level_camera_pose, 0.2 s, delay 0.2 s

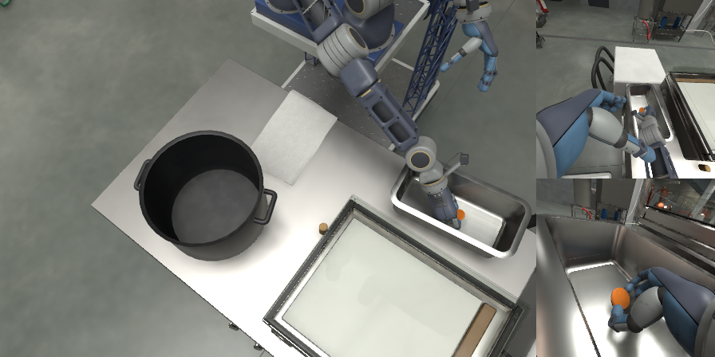R 391 1144 376, 54 84 -7, -4 -6 -100, 17, tips 14 18 91, 15 58 92, 5 38 54, -8 35 49. L 344 806 577, -47 65 -60, -88 -35 31, 81, tips 13 10 103, 18 -89 104, 3 -89 105, -11 -90 102. Camera 1164, -9 91 40, 99 10 0
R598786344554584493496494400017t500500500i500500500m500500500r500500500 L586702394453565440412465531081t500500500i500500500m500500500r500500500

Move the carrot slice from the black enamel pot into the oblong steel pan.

R597787344554584493496494400016t499501500i500498500m500499501
